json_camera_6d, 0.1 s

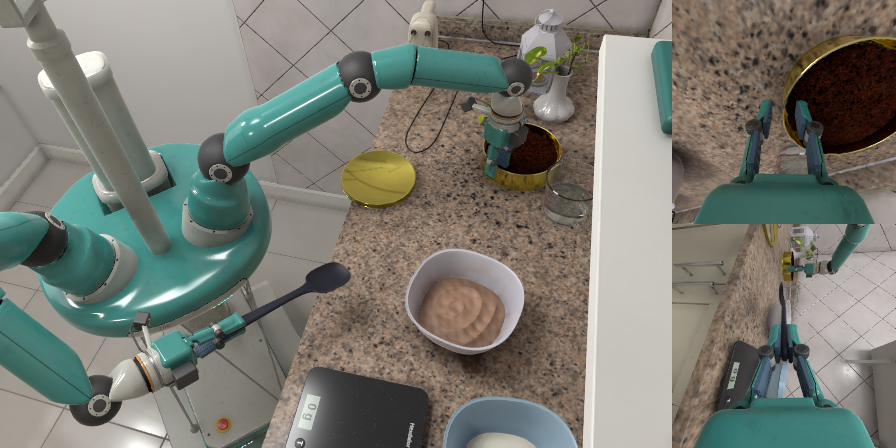R -169 170 955, 79 -38 48, 8 -71 -70, 7. L 353 -130 1259, 9 62 78, 75 -56 36, 30. Camera 989, -9 -62 -78
{"right": {"position": [-0.169, 0.170, 0.955], "rotation": [-0.611, -0.586, 0.532, 0.080, -0.714, -0.695], "gripper": 0.007}, "left": {"position": [0.353, -0.130, 1.259], "rotation": [-0.654, -0.553, 0.517, 0.751, -0.556, 0.355], "gripper": 0.030}}

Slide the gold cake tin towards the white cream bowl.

{"right": {"position": [-0.169, 0.170, 0.955], "rotation": [-0.611, -0.585, 0.533, 0.077, -0.714, -0.696], "gripper": 0.000}, "left": {"position": [0.353, -0.129, 1.258], "rotation": [-0.647, -0.558, 0.519, 0.757, -0.552, 0.351], "gripper": 0.000}}
